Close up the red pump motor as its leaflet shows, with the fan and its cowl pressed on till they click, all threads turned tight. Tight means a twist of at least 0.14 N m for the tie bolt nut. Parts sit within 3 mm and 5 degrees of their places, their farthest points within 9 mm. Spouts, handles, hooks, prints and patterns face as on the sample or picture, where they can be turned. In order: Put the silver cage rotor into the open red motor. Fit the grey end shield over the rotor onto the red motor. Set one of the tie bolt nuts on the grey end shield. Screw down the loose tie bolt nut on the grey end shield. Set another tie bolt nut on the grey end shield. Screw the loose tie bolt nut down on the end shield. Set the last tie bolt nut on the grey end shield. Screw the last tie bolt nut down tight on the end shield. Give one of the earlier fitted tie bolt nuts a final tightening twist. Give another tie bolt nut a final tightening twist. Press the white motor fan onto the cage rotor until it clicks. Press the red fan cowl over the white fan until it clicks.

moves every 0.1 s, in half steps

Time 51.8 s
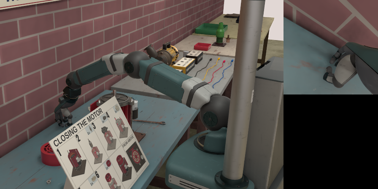C520 R419679627519597484425525561004t518534607i518563610m506544575e497590569

Ri501497498
hold
hold
R500476500t500494500i499506500
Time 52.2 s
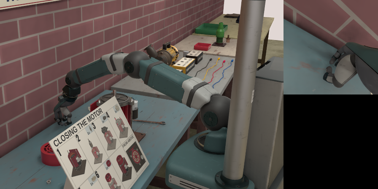C520 R418678627519597485425525561003t518534607i518560608m506544575e497590568

R500456500503496502500
R500454500511488505500
R500468500517480507500
R495480504521476508500
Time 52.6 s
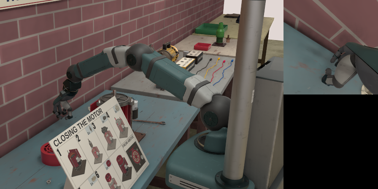C520 R418670628517598493419518556012t518528607i517566608m506544575e499582566

R490488508524474507500
R489494509524476507500
R490502508524478507500
R495508504520482507500
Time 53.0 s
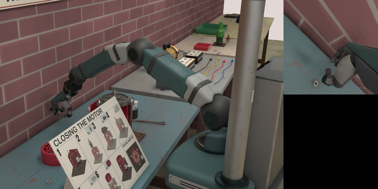C520 R416669630511599513410504542012t518528607i517566608m506544575e500577565

R498514499515488503500
R500512497508494503500
R500504500
R500500500500500500500
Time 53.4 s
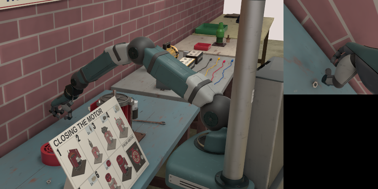C520 R415671630508598521407499537012t518528607i517566608m506544575e500576564

hold
R503500500
R516496499501498496500
R533490499501494491500
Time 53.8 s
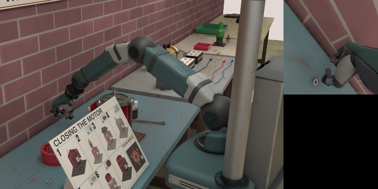C520 R418670630510597521407501536012t518528607i517566608m506544575e501576564

R544486497502492490500
R547490496502490487500
R536502498501490488500
R522514501501492491500
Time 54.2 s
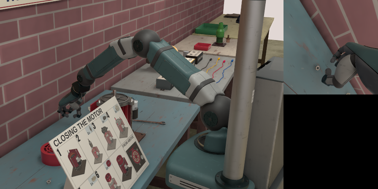C520 R426669630515596523405508530012t518528607i517566608m506544575e504570564

R510514500
hold
hold
hold
R499506502496508502500i500499500
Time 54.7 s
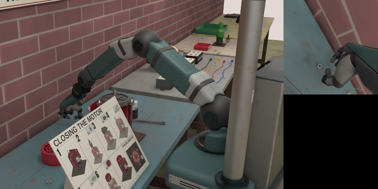C520 R427670630517596524405510529012t518528607i517566608m506544575e504570564

R500510500492514504500
R502512501491516506500
R502510501491518506500
R500510500490520508500
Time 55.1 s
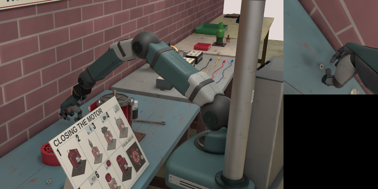C520 R427673629516597516408508539012t518528607i518566608m506544575e504572565

R499512502490520508500
R500512503491518506500
R502514501491518506500
R502518501490518508500
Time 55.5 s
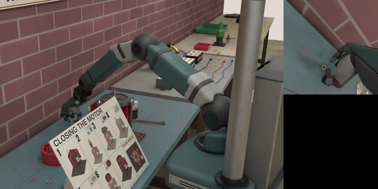C520 R427676629512599507414507551012t518528607i518566608m506544575e504574566

R502522501491518506500
R500528500494512505500
R500532500
R500522500
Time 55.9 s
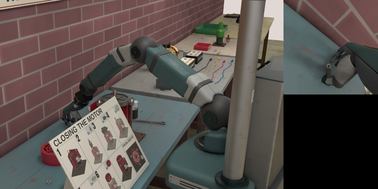C520 R427681629509600501419507558012t518528607i518566608m506544575e503577567

R500508500500500500500
hold
Rt500505500i501495500
hold
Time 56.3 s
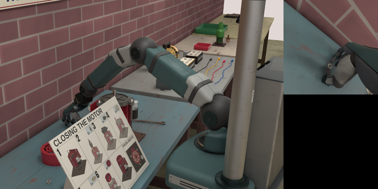C520 R427682629509600501419506558010t518529607i518564608m506544575e502577567

Ri501495500
Rt500503499i500495500
Ri500495500
Rt500498499i500500499m500500499
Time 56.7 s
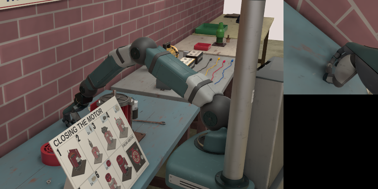C520 R427682629509600501419506558004t518532607i518559608m506544575e502577567

Rt500500499i500499499m500500497
R502502501t500502498i500498498
Rm500500497
Rt500503499i500497499m500500497
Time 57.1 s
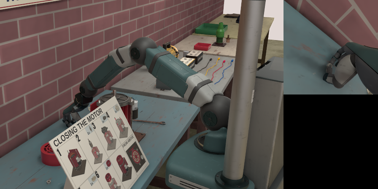C520 R427682629509600501419507558003t518533605i518559607m507544572e502578567

Rm500500497
Rt500500501i500498500m500500497
Rm500500497
R500498500
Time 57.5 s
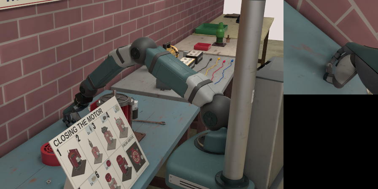C520 R427682629509600501419507558003t518533606i518558607m507544568e502577567

R500480500502500501500
R501456498504500505500
R504426498509500511500t500502499i500498500m500500501
R505408496516500519500
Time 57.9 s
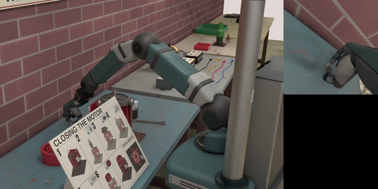C520 R427674629505600505419501558003t518533607i518558608m507544567e505571565

R509398491518500523500
R512396486520500524500i500497499
R518398481520500524500
R526402474518500523500t500502499
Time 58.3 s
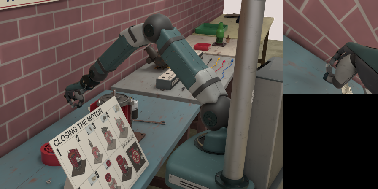C520 R428654628490598518420481557002t518533606i518557608m507544568e514554557

R532408464514498515500
R541416455507498507500t500503499i500497499
R551432445496498495500m500500499
R558448435486498485500i501496498m500500498
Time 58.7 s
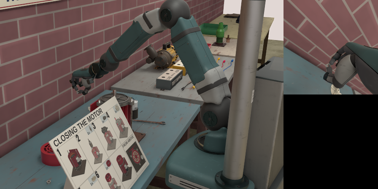C520 R436635619480595526422469555002t518534606i518557608m507544568e527541546

R562466429481498479500t501504498
R564480426478496475500i501496498m500501498
R566490424480496473500t501505498i501495498m500501498
R563496427480496473500m500501498
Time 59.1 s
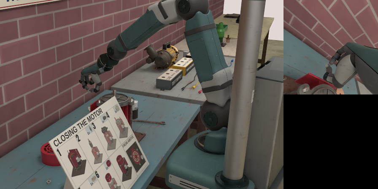C520 R452628602496599512417490556002t518534607i519557608m507545565e538533535

R552504439482498477500
R539510454485498482500
R520510475491498489500
R507504490
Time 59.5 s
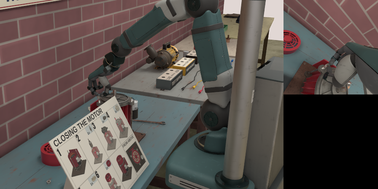C520 R461629592508600502416506554002t518534607i519556608m507545564e543531531

hold
hold
R499500502499504502500
R499500502497508505500
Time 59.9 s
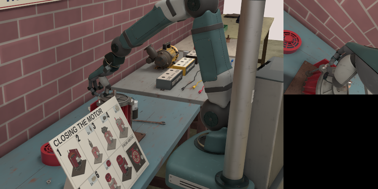C520 R461630591508600501417506556002t518534607i519556608m507545564e543531531

R502502501498510506500
R502502501498508506500
R502502501498508506500
R500502503498508506500
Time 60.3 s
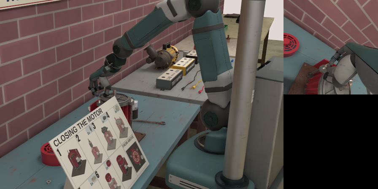C520 R461630591503600499421503561002t518534607i519556608m507545564e544531530

R502502501498508506500
R502502501498508506500
R502502501498508506500
R502502501498508506500
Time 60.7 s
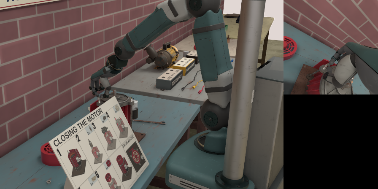C520 R461631592499600497424501566002t518534607i519556608m507545564e544531530

R500502503498508506500
R502506501498506506500
R500512500499504502500
R500512500
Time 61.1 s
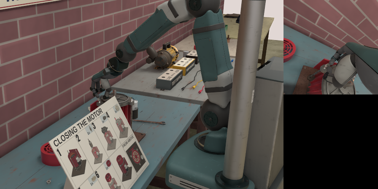C520 R461632592496600496427499568002t518534607i519556608m507545564e544531530

R500508500500500500500
hold
R500500500
hold
Rt500504498i500497498m500500499
Rt500501499i500499499
Rt500499500i500501500m500500501
Rt500496501i500503500m500500501
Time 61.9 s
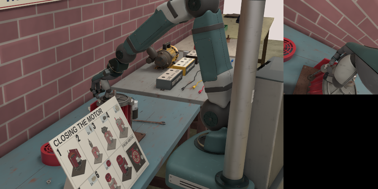C520 R461633592496600496427499568002t518533607i519557608m507545563e544531531

Rt500494501i500506500
Rt500497500i499507500m500499504
Rm500500506
Rm500500506
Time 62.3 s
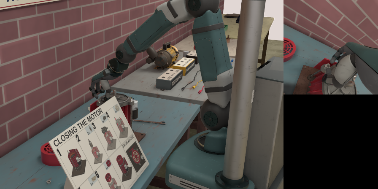C520 R461633592496600496427499568010t518529607i518564608m507544568e544531531

Rt500501499m500500506
R500500500501498498500m500499504
R498502499501496498500m500499503
R498502496501496498500
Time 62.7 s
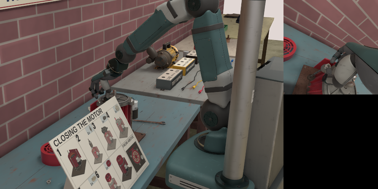C520 R461633592497600497426499567009t518530606i518564608m507544573e544531531

R498500496502496497500
R498500499502494497500
R498502499502494497500
R498504499502496497500
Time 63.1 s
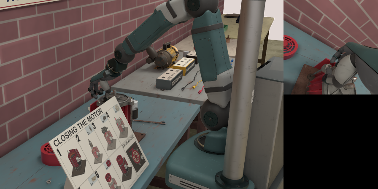C520 R461633591499600498424500564009t518530606i518564608m507543574e543531531

R501504498503496500500
R500506500503496500500
R500506500502496497500
R500504500501496498500
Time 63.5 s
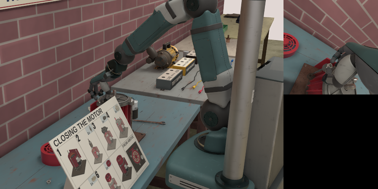C520 R461635591500600500421500562009t518530606i518564608m507543574e543532531

hold
hold
Rt500505500i501494500
hold
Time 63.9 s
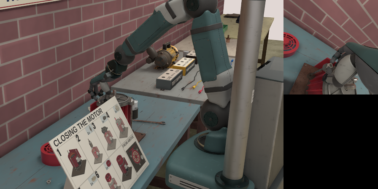C520 R461635591500600500421500561005t518532606i518562608m507543574e543532531

Ri501494499
Rt499497500i500494500
Rt500498499i500498499
Rt500502498i500497498m500500498
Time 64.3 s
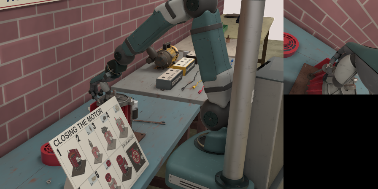C520 R461635591500600500421500561004t518531606i518558608m507543574e543532531

Ri501497497m500500497
Ri501497498m500500497
R500498500t500501500m500500497
Ri500497499m500500497
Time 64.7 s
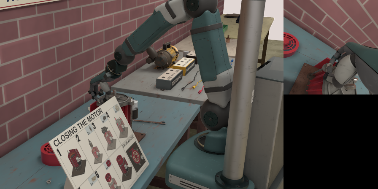C520 R461635591500600500421500561002t518533606i519558608m507544570e543532531

Rm500500497
Rt501505498i501496498m500500501
Rt501500499i501502499m500500503
Rt500498500i501505500m500500504
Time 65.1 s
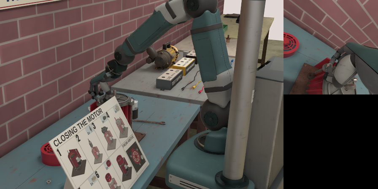C520 R461635591500600500421500561002t518533606i519558608m507543570e543532531

Rt497498500i502504500m500500504
Rt494499500i506501500
Rt491501500i509498500m500501503
Rt491502500i507497500
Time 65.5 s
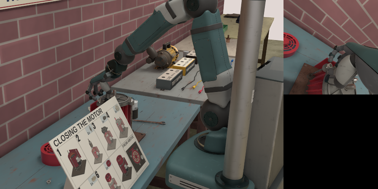C520 R461634591500600501421500561005t511532606i527561608m507544574e543532531

Rt495503500i503496500m500501502
Rt501505499i499494499
Rt504507499i496492498
Rt506506499m500500501
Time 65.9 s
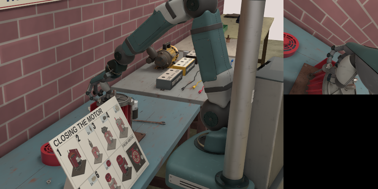C520 R461634591500600500421500561000t509536606i527555607m507545576e543532531

Ri497496498
hold
Rt505503498i496496497
Rt506503497i495496497
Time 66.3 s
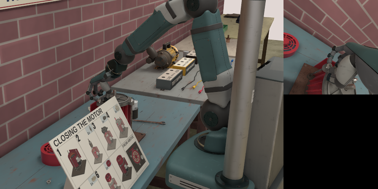C520 R461634591500600500421500561000t511536607i525556608m507544577e543532531

R500502500t507503497i495496497
Rt507504497i496496497m500500501
Ri497495497
Rt504505497
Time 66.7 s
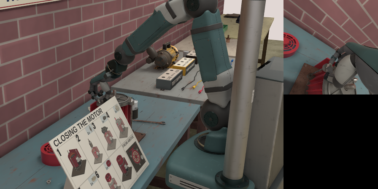C520 R461635591500600500421500561002t517534606i519558608m507544577e543532531

Rt502499500i499500500
Rt502498500i500502500
Rt502497500i500505500
Rt500498499
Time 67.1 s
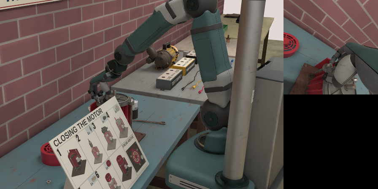C520 R461635591500600500421500561006t519532606i518561608m507544577e543532531

Rt495499500i504502500
Rt491501500i508499500
Rt489502500i510496499
Rt493503500i506496499
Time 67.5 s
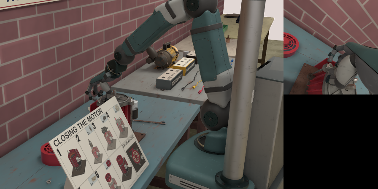C520 R461635591500600500421500561005t511532606i526561608m507544577e543532531

Rt498504500i501494499
Rt503506499i497493498
Rt505507498i495492498
Rt505505499i496495499
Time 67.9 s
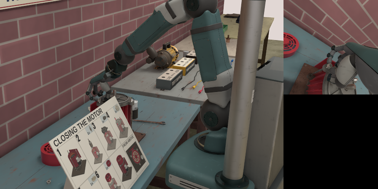C520 R461634591500600501421500561000t509536606i526555608m507544577e543532531

hold
Rt506504498i497496497
Ri497496497
Rt506504497i496496497
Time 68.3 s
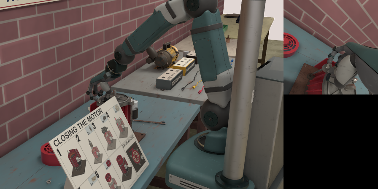C520 R461634591500600500421500561000t512535607i525556608m507544577e543532531

Rt507504497i496496497
Ri496496497
Rt505505497
Rt504505497
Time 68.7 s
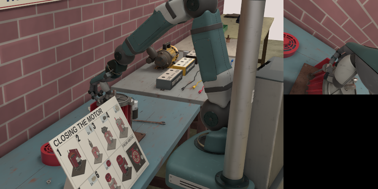C520 R461635591500600500421500561002t517534606i519558608m507544577e543532531

Rt502499500i499501500
Rt502497500i499504500
Ri499505500
Rt497498499i502503499
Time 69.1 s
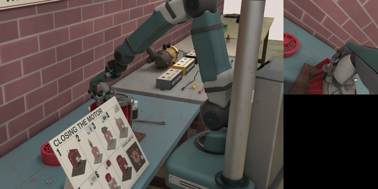C520 R461635591500600500421500561006t519531606i518562608m507544577e543532531

Rt492500500i507500500
Rt489502500i510497500
Rt491502500
Rt496503499i503495499
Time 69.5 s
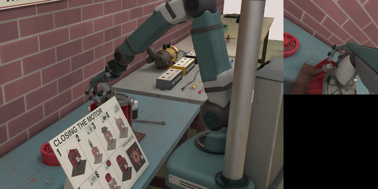C520 R461635591500600500421500561004t508533606i528559608m507544577e543532531

Rt501506499i498494499
Rt505508499i496492498
Rt505506499i496494498
Rt505504499
